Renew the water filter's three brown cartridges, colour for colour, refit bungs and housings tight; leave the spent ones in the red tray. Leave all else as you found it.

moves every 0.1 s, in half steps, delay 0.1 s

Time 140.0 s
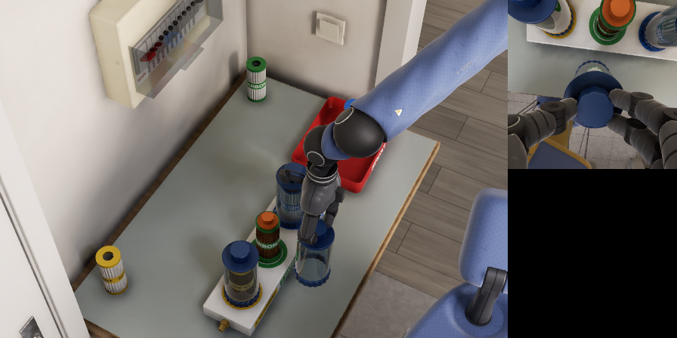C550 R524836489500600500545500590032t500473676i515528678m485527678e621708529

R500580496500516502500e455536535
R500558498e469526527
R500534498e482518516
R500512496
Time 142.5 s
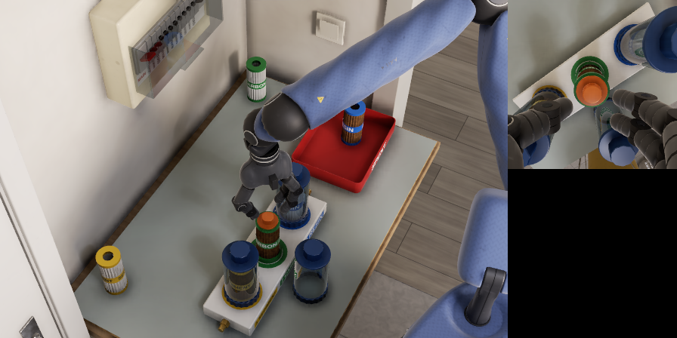C550 R498841509504600501593495535044t500466676i515532678m485532678e597715533

hold
R500498494
hold
hold
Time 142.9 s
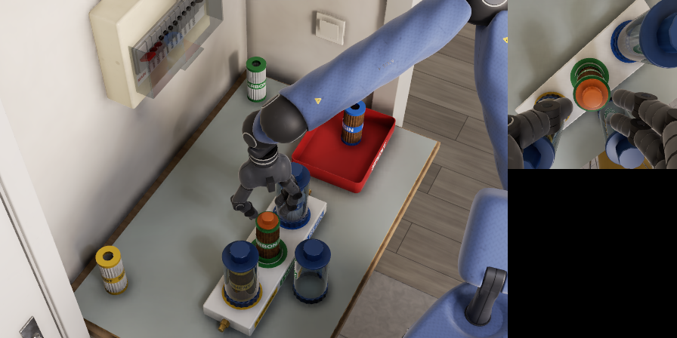C550 R498843509505600502596495529044t500466676i515532678m485532678e595717535

hold
R498506498t500508500i500495500m500495500
R498512498t500509500
R498518498t500504500
R498518496t500504500i500495500m500495500
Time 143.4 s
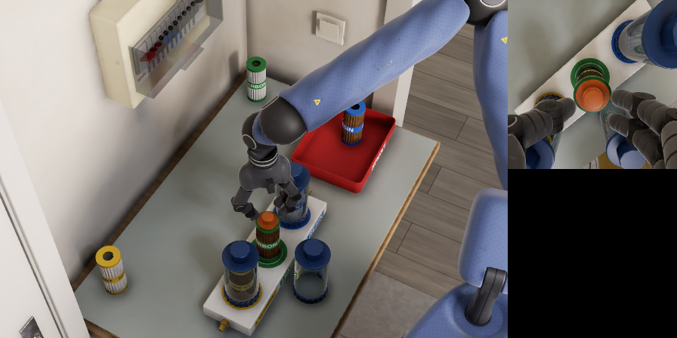C550 R498844509505600501596495529035t500472676i515529678m485529678e594718535

R500518496i500495500m500495500
R500516496i500498500m500498500
R500516498t500511497i500492498m500492498
R500514498t500503499i500498499m500498499
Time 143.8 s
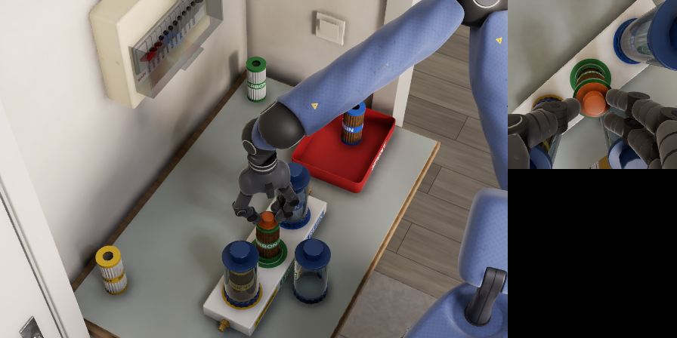C550 R497848509505600502596495529026t500475676i515524678m485524678e593720537

R500508498t500508497i500493498m500493498
Rt500495502i500502501m500502501
Rt500495502
Rt500494502i500503502m500504502
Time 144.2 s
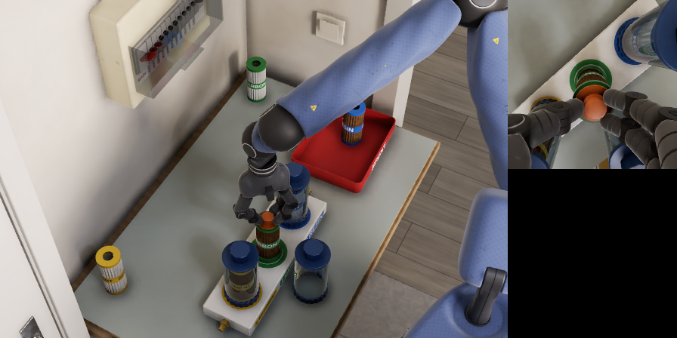C550 R497850510504600502596495529020t500478676i515522677m485520677e592721538

Rt500502501m500499501
R500500496t500505500i500502501m500497501
hold
R500500496t500506499m500496500
